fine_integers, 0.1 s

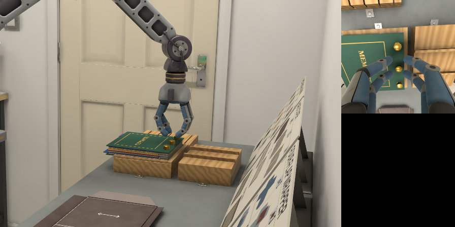R 578 -551 929, 0 0 -100, -2 -100 0, 22, tips 18 -19 147, 18 19 147, -18 19 146, -18 -19 147. Camera -889 -939 1304, 94 26 -21, 27 -96 4
57794,-55142,92890,31376,-237,-4,2248,1848,-1901,14665,1842,1948,14684,-1842,1868,14646,-1842,-1897,14653

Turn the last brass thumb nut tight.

54965,-55288,92790,31376,-103,-4,2214,1821,-1949,14708,1842,1936,14689,-1842,1859,14664,-1842,-1851,14598
